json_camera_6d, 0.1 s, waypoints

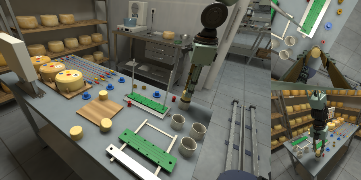R 272 0 696, -5 82 57, 26 -54 80, 47. Base. Camera 496, 6 -82 -56
{"arm": {"position": [0.272, 0.000, 0.696], "rotation": [-0.965, -0.190, 0.184, 0.259, -0.540, 0.801], "gripper": 0.047}, "base": [0.000, 0.000, 0.000]}

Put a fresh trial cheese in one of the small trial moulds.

{"arm": {"position": [0.271, 0.015, 0.706], "rotation": [-0.965, -0.187, 0.186, 0.259, -0.544, 0.798], "gripper": 0.044}, "base": [0.000, 0.000, 0.000]}
